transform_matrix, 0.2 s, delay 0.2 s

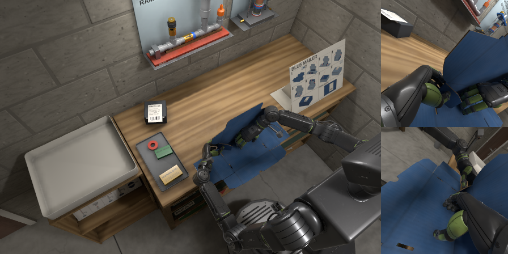R 453 -33 797, 1 0 -100, 8 100 0, 65, tips 16 6 124, 22 87 125, 4 85 125, -12 87 122, -28 89 109. L 504 104 835, -1 -95 -30, -100 1 1, 15, tips 15 -35 122, 21 -64 125, 4 -65 125, -12 -65 122, -27 -65 109. Base. Camera 98 551 1990, 43 -28 -86, -53 -85 0
right matrix: -0.997 0.082 0.013 0.453 0.082 0.997 0.003 -0.033 -0.012 0.004 -1.000 0.797; gripper: 0.065; thumb: 0.016 0.006 0.124; index: 0.022 0.087 0.125; middle: 0.004 0.085 0.125; ring: -0.012 0.087 0.122; little: -0.028 0.089 0.109
left matrix: 0.006 -1.000 -0.013 0.504 -0.302 0.011 -0.953 0.104 0.953 0.010 -0.302 0.835; gripper: 0.015; thumb: 0.015 -0.035 0.122; index: 0.021 -0.064 0.125; middle: 0.004 -0.065 0.125; ring: -0.012 -0.065 0.122; little: -0.027 -0.065 0.109
base: 0.000 0.000 0.000

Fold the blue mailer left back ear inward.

right matrix: -0.996 0.085 0.002 0.450 0.085 0.996 -0.002 -0.037 -0.002 -0.002 -1.000 0.777; gripper: 0.064; thumb: 0.015 0.009 0.124; index: 0.021 0.087 0.125; middle: 0.004 0.087 0.126; ring: -0.012 0.088 0.122; little: -0.028 0.090 0.109
left matrix: 0.060 -0.996 -0.073 0.476 -0.360 0.047 -0.932 0.163 0.931 0.082 -0.356 0.848; gripper: 0.037; thumb: 0.015 -0.017 0.124; index: 0.021 -0.079 0.126; middle: 0.004 -0.080 0.125; ring: -0.012 -0.080 0.122; little: -0.028 -0.081 0.109
